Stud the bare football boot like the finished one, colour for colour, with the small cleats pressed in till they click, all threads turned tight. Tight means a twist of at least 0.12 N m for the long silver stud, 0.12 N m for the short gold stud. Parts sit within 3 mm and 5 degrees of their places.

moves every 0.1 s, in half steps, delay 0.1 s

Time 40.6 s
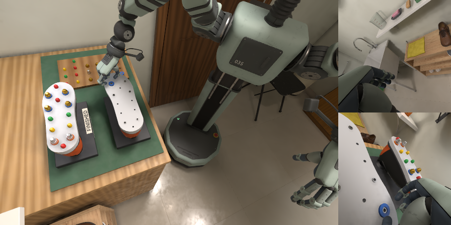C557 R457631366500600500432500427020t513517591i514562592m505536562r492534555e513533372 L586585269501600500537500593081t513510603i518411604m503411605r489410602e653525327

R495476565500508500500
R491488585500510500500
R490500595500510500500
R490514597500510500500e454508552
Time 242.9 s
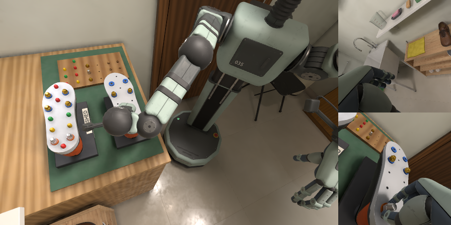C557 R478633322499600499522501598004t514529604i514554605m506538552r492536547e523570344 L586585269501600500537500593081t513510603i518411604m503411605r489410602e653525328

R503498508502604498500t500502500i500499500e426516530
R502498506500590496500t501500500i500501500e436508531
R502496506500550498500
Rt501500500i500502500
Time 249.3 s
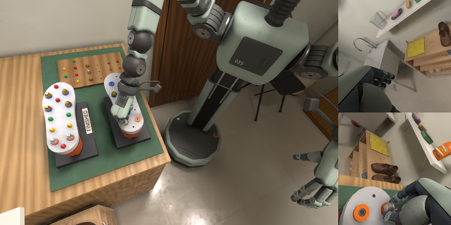C557 R479634323500600501437501423003t512531603i513555604m505538553r492535547e501532390 L586585269501600500537500593081t513510603i518411604m503411605r489410602e653525327

R502500498500602500500
R502498500500604500500
R500498500500606500500
R500500500500606500500t501507498i501495499
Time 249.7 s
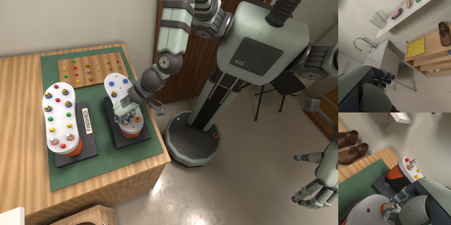C557 R479634322500600501402501480003t513530603i513554604m505538552r492536547e516533371 L586585269501600500537500593081t513510603i518411604m503411605r489410602e653525327

R498498502500606500500t500506498i501496499
R498498502500608500500t500508498i501495499
R498500504500608500500t500507498i500496499
R498500504500604500500t501509497
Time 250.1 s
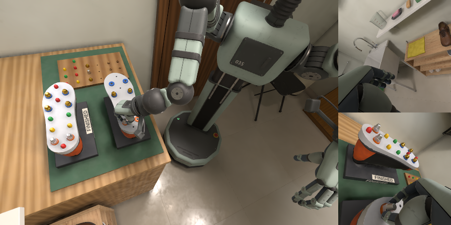C557 R479634322500600500418500558004t512529604i513554604m505538552r492536547e522544356 L586585269501600500537500593081t513510603i518411604m503411605r489410602e653525328

R499500506500598500500t501508498i500497500
R499500506500594498500t502510497i501496499e531600443
R500500504498588498500t502512497i501495499e529590457
R502498504500584500500e510576473
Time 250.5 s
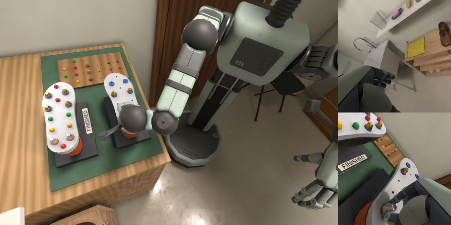C557 R478634322499600500477500597004t512530604i513554605m505538552r492536547e527563345 L586585269501600500537500593081t513510603i518411604m503411605r489410602e653525328

R500498506500590498500i501493498
R499500506500598498500t502510497e445544511
R499500508502604498500t500504498i500497499e428518526
R501498508502604496500t499500500i499500500e425510534
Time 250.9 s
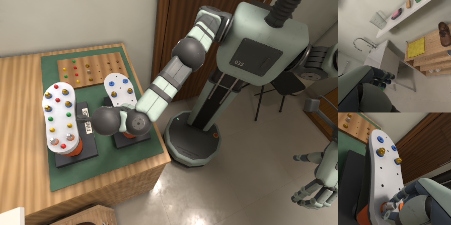C557 R478634322499600501548500588004t512529604i514554604m505538552r492536547e518571346 L586585269501600500537500593081t513510603i518411604m503411605r489410602e653525328

R501498508500574496500t499500500i500501500e448508526
R500498506498530498500t501500500i500502500e477506512
R502498504500506500500i500502500
Rt502499499i500503500
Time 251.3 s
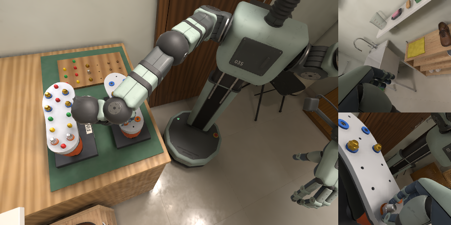C557 R478634322500600501575499567007t511527605i513556604m505538552r492536547e511571350 L586585269501600500537500593081t513510603i518411604m503411605r489410602e653525328

Rt502498499
Ri500501500
R500498506498468500500i500499500e514482497
R502498506498424502500i500498500
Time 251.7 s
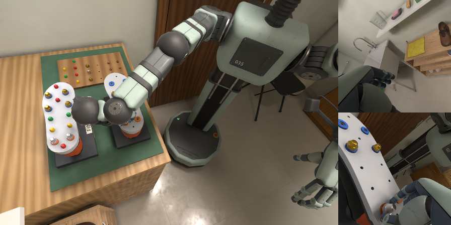C557 R478634322500600501568499574010t513525604i513557605m505538552r492536547e512569349 L586585269501600500537500593081t513510603i518411604m503411605r489410602e653525328

R506498503500398502500
R508498501500392502500t500496501i500500501m500499504r500499504
R506496501500394502500
R502498504500394500500t499496500i500501500r500499503
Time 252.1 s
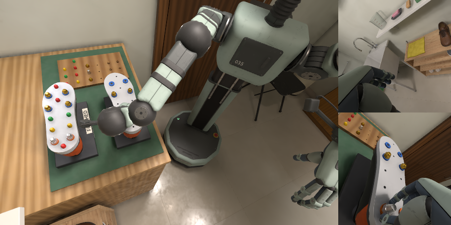C557 R479634322500600501495499600012t513522604i513557605m505537555r492535550e527557347 L586585269501600500537500593081t513510603i518411604m503411605r489410602e653525328

R498500504500394500500t500498500m500500504r500499503
R498500504500394502500i500501500m500500505r500499504
R500500504498394502500i499501500m500500505
R502500502498394500500m500500502r500500503e531448530
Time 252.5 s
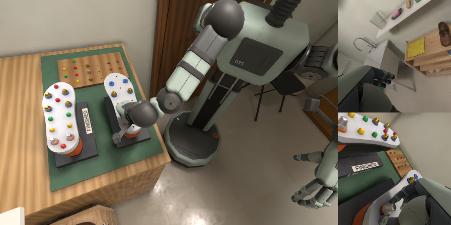C557 R479634322500600500417500556014t513520604i513558605m506537561r492534554e540544350 L586585269501600500537500593081t513510603i518411604m503411605r489410602e653525328

R500500502500394500500m500500502e501448538
R498500502500394502500
R498500502498394502500
R500500502498392500500
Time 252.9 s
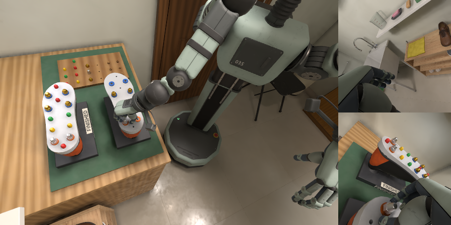C557 R479634322500600501401500489014t513520604i512558605m506536562r492534555e540533359 L586585269501600500537500593081t513510603i518411604m503411605r489410602e653525328

R502500500500392500500
R502500500500394500500
R500500502500392500500
R498500502498392500500
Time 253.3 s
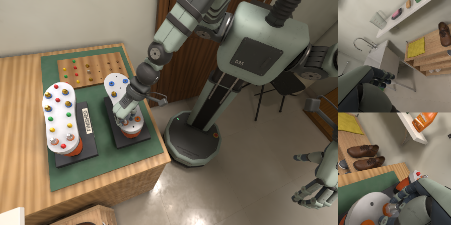C557 R479634322500600501448501414014t513520604i512558605m506536562r492534555e525528370 L586585269501600500537500593081t513510603i518411604m503411605r489410602e653525327

R498500500498392500500
R500500500500392500500i500501500
R500498502500392500500t500504500i500497500
R500498502500394502500i500496500
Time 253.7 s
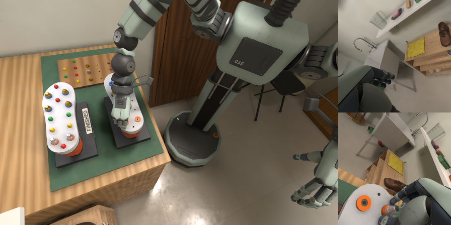C557 R479634322500600501517501401014t513521604i512558605m506537562r492534555e506535377 L586585269501600500537500593081t513510603i518411604m503411605r489410602e653525327

R500498502498424502500t500504500
R502498502500468500500t500504500i501496500
R504498504i501496500
R504498504500500500500t500501500i500498500
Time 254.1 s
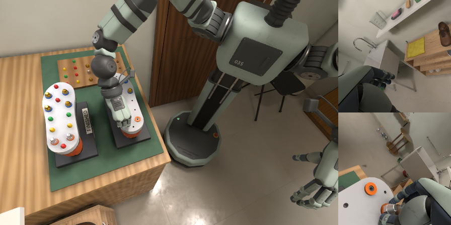C557 R478634322500600501549501413008t513525604i513555605m506537562r492534555e501541377 L585585269501600500537500593081t513510603i518411604m503411605r489410602e653525328

Rt500505498i500495498m500500499r500500499
R502500500500502500500i501494498m500500497r500500497
R502500500500530500500t501505499i501495499
R504500500500568500500t500504500m500500497
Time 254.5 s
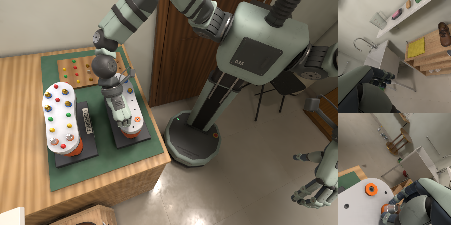C557 R478634322500600501541501409006t513526604i513552605m506537560r492534553e502539377 L586585269501600500537500593081t513510603i518411604m503411605r489410602e653525328

R506500501500590500500t500505499m500500497r500500498
R506500501500596500500t501507498i500496499r500500498
R504500502500598500500t503507498i500494498m500500497r500500498
R504500502500598500500t504508498i501493498r500500498
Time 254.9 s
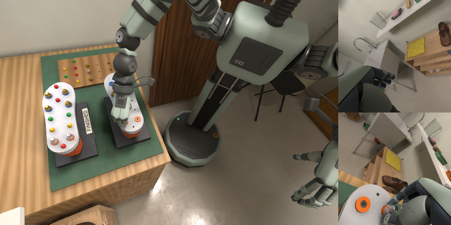C557 R479634322500600500472500404005t511527604i513552605m506537557r492534551e514530375 L586585269501600500537500593081t513510603i518411604m503411605r489410602e653525327

R502500502502598500500t504508498i501492498m500500497r500500498
R502500504502598500500t504509497i502491497
R502500504500598502500i501490497r500501498
R502500504500598502500m500501499
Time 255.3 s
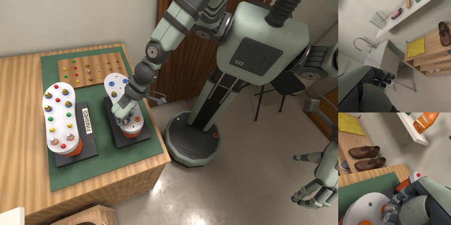C557 R479634322500600501415501447004t513528603i514552605m506537554r492534549e533529365 L586585269501600500537500593081t513510603i518411604m503411605r489410602e653525328

R502498504500598500500t502508498m500501499
R500498504500598500500t501507498i501491497r500501499
R500498504500598500500t500503499i501496499
R502498504500596500500t499500500i500501500m500499501r500500501
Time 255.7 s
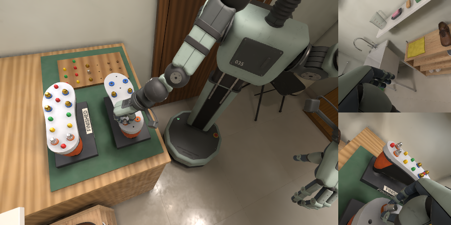C557 R478634322500600500404500526005t513527604i513553605m506538553r492536547e539536357 L586585269501600500537500593081t513510603i518411604m503411605r489410602e653525328

R502498504500568500500r500499501
R502498504500528500500t500499500i500501500
Ri500501500
Rt500498500i500502500
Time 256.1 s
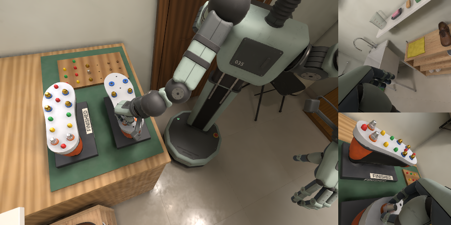C557 R478634322500600500411500546007t513526604i513555605m506537554r492535548e538540354 L586585269501600500537500593081t513510603i518411604m503411605r489410602e653525328

Rt500497500i500503500
hold
R500500502500498500500t500497500m500500502r500500502
R500498502500472500500m500500505r500499504
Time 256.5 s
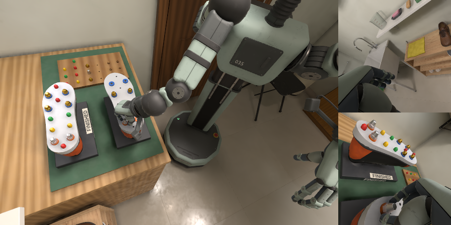C557 R479634322500600500410500543011t513523604i513557605m506537555r492535549e538540354 L586585269501600500537500593081t513510603i518411604m503411605r489410602e653525328

R500496502500436502500t500498500r500499505
R500496504500420502500m499500505r500499505
R500496506500416500500t500498501i500501500m499500504
R500498504500416500500r500500502e484474527
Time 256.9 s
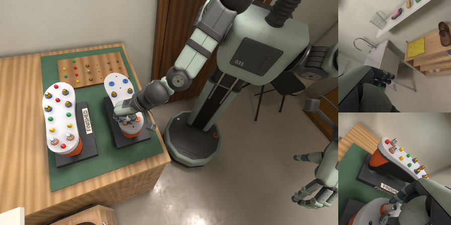C557 R479633322500600501400500492013t513521604i513558605m505536560r492533554e539533359 L586585269501600500537500593081t513510603i518411604m503411605r489410602e653525328

R500500502500416500500t500500501i499499500m500500502
R500500500500416500500t500504500i499496500
R498498502500418500500t500506500
R498498504498444500500t500506500i500495500
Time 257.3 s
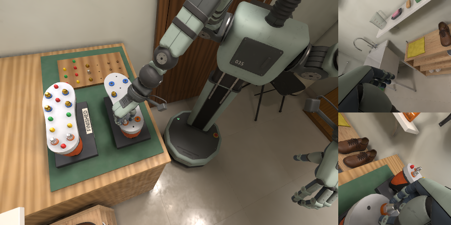C557 R479634322500600501424500435010t513523605i512556605m505536562r492534555e530528367 L586585269501600500537500593081t513510603i518411604m503411605r489410602e653525327

R500498502498478500500t500505500i501495500
Rt500505500i501495500
Ri500499500
Rt501510497i501490497m500500499
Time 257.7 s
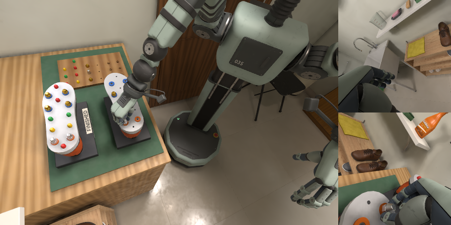C557 R478633322500600500431500428005t512527605i513553606m505536562r492534555e527528369 L586585269501600500537500593081t513510603i518411604m503411605r489410602e653525327

R502500502500502500500t503522491i504478491m500500498r500500498
R502500502500530500500t505531484i506469484m500500497
R502500502502564500500m500500497r500500497
R502498502500568500500t505531484i507469483m500500497
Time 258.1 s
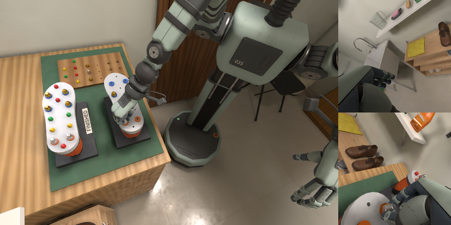C557 R478634322500600501412500452002t512530604i513552605m505536559r492534553e533529365 L586585269501600500537500593081t513510603i518411604m503411605r489410602e653525328

R502498502500556500500i506469483m500500497r500500498
R502498502500548500500r500500498
R502498502500544500500i506469484m500500497r500500498
R500498502500534500500
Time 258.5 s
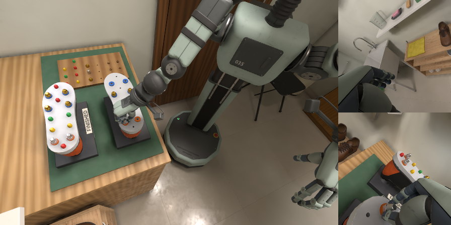C557 R478634322500600501402500482002t512530604i513552605m505537557r492534550e539532360 L586585269501600500537500593081t513510603i518411604m503411605r489410602e653525328

R502498502500520500500i506469483m500500498r500500498
R502498502500512500500m500500498
R500500502500512500500
R500498502500512500500m500501498r500501499
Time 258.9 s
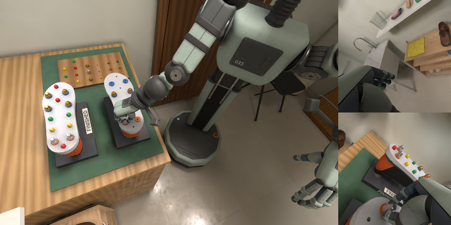C557 R478634322500600501400500495002t512530604i513551605m505537554r492534549e540534359 L586585269501600500537500593081t513510603i518411604m503411605r489410602e653525328

R502498504500512500500
R500500502500512500500
R500498502500512500500
R502498504500510500500t506530484i506470484r500501499
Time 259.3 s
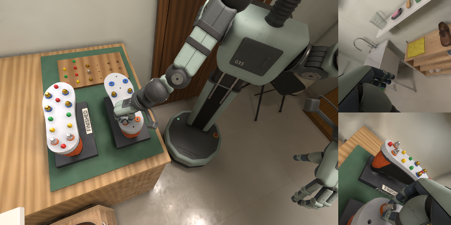C557 R479634322499600501400499504002t512530604i513552605m505538553r492535548e540535358 L586585269501600500537500593081t513510603i518411604m503411605r489410602e653525328

R502498504500510500500
R500498502500512500500
R500498502500512500500
R502498504498512500500
